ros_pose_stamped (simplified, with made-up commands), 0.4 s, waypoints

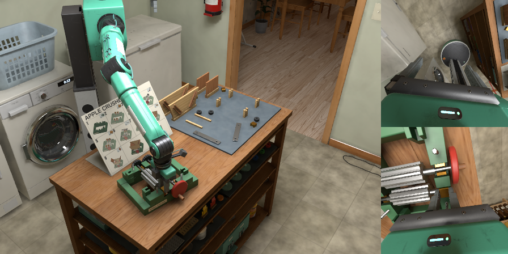R 200 -946 80, 0 0 -100, 45 -89 0, 22. L 352 278 429, -1 0 -100, 0 -100 0, 110. Base. Camera 69 -2018 1138, 18 80 -58, 98 -22 0
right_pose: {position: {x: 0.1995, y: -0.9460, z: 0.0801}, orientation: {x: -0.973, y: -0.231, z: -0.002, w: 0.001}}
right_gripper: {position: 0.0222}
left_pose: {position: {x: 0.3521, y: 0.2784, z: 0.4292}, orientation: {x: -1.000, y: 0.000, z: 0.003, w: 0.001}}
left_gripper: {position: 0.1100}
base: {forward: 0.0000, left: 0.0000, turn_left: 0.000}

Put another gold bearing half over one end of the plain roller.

right_pose: {position: {x: 0.1988, y: -0.9456, z: 0.0796}, orientation: {x: -0.973, y: -0.232, z: -0.002, w: 0.001}}
right_gripper: {position: 0.0372}
left_pose: {position: {x: 0.3522, y: 0.2780, z: 0.4293}, orientation: {x: -1.000, y: 0.000, z: 0.003, w: 0.001}}
